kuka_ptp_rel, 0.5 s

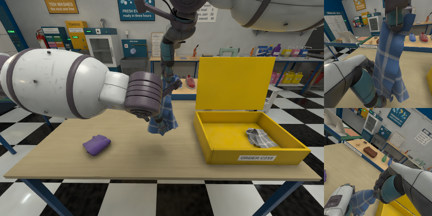R joints 153 37 -94 113 83 -83 72, 679 -25 385, 1 -1 -100, 100 9 0, 0, tips 24 50 153, 32 69 153, 10 63 155. L joints 138 38 -100 130 -121 92 -42, 655 29 199, 23 -30 -93, -79 -61 0, 75, tips 21 -10 153, 33 -105 155, 9 -106 154. Torso joints 367. Base. Head 0 32. Camera 246 0 519, 85 0 -52, 0 -100 0

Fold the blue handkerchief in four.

L: GRIP(75.0)
